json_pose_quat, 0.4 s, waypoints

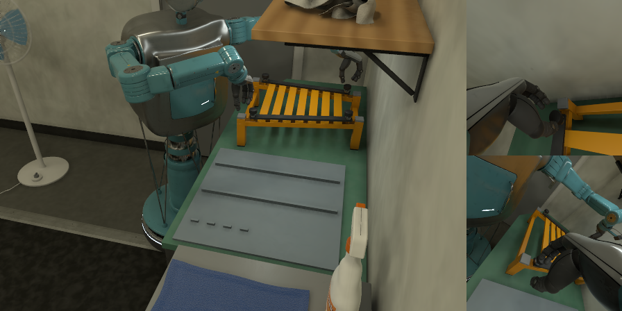R 409 47 199, 0 0 -100, -41 91 0, 38, tips 15 20 124, 24 73 125, 7 73 125. L 459 534 183, 0 0 -100, -22 -97 0, 38, tips 15 -20 124, 24 -73 125, 7 -73 125. Base. Camera 1431 -701 852, -68 47 -57, 57 82 -1
{"right": {"position": [0.409, 0.047, 0.199], "rotation": [0.001, -0.212, 0.977, 0.001], "gripper": 0.038, "thumb": [0.015, 0.020, 0.124], "index": [0.024, 0.073, 0.125], "middle": [0.007, 0.073, 0.125]}, "left": {"position": [0.459, 0.534, 0.183], "rotation": [0.001, -0.994, 0.113, -0.002], "gripper": 0.038, "thumb": [0.015, -0.020, 0.124], "index": [0.024, -0.073, 0.125], "middle": [0.007, -0.073, 0.125]}, "base": [0.000, 0.000, 0.000]}

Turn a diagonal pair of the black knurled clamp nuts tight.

{"right": {"position": [0.403, 0.084, 0.193], "rotation": [0.002, -0.427, 0.904, -0.001], "thumb": [0.015, 0.020, 0.125], "index": [0.024, 0.074, 0.126], "middle": [0.006, 0.073, 0.126]}, "left": {"position": [0.459, 0.534, 0.175], "rotation": [0.001, -0.994, 0.112, -0.001]}}
